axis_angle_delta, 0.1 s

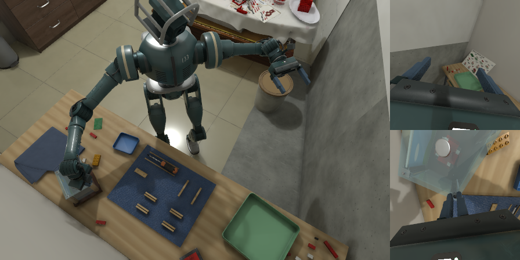R 507 -510 143, 0 0 -100, -87 49 0, 10. L 440 451 523, 98 16 -13, 16 -99 1, 110. Base. Camera 965 -102 1308, -47 12 -88, 23 97 1

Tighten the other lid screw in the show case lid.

right position: 0.1 0.0 -0.2; rotation: -0.12 -0.44 -0.89 0.4; gripper: 0.0
left position: 0.1 0.0 0.0
base: 0.0 0.0 0.0
